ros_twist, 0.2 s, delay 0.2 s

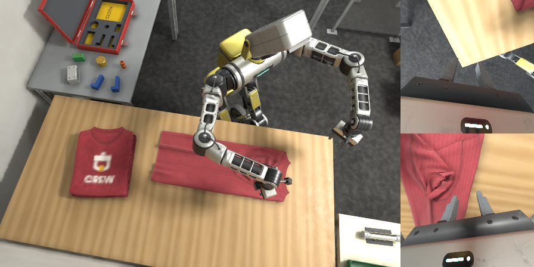R 510 -310 931, 1 0 -100, 94 -34 1, 42. L 547 125 936, 0 0 -100, -98 -18 0, 43. Base. Camera 517 -652 2104, -29 22 -93, 58 82 1

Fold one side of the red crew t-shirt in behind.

right_twist: {linear: {x: -0.084, y: 0.040, z: -0.031}, angular: {x: 0.00, y: -0.03, z: -0.56}}
right_gripper: {position: 0.045}
left_twist: {linear: {x: -0.032, y: -0.076, z: -0.004}, angular: {x: 0.00, y: 0.00, z: 0.26}}
left_gripper: {position: 0.046}
cmd_vel: {linear: {x: 0.000, y: 0.000}, angular: {z: 0.00}}
